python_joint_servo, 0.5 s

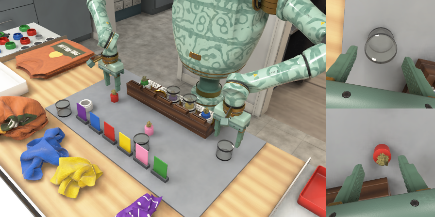R joints 80 46 -108 104 -129 79 -138, 413 -228 942, 0 0 -100, -2 -100 0, 55. L joints 82 62 -112 112 92 -75 76, 370 311 943, 0 0 -100, -1 -100 0, 72. Torso joints 453. Base. Camera 1089 627 1646, -61 -51 -61, -65 76 2
right.servo_j([1.396, 0.801, -1.879, 1.807, -2.243, 1.371, -2.414])
right.gripper.move(0.055)
left.servo_j([1.432, 1.075, -1.962, 1.954, 1.613, -1.301, 1.330])
left.gripper.move(0.072)
torso.move(0.453)
base.move(0.000, 0.000, 0.000)

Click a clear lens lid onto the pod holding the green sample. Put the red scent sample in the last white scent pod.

right.servo_j([1.357, 0.791, -1.881, 1.773, -2.244, 1.334, -2.415])
left.servo_j([1.377, 1.042, -1.965, 1.903, 1.561, -1.251, 1.310])
